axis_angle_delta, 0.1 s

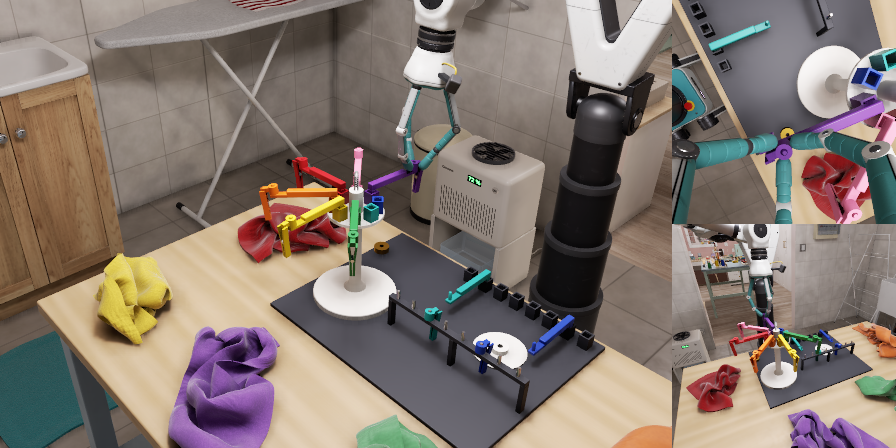R 419 -150 227, 11 -4 -99, 54 -84 9, 15, tips 0 -14 199, 12 7 199, -13 7 199. Base. Camera 1308 514 803, -61 -58 -54, -69 72 0

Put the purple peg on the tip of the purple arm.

position: 0.0 0.0 0.0; gripper: 1.6; thumb: 0.0 0.0 0.0; index: 0.0 0.0 0.0; middle: 0.0 0.1 0.0
base: 0.0 0.0 0.0
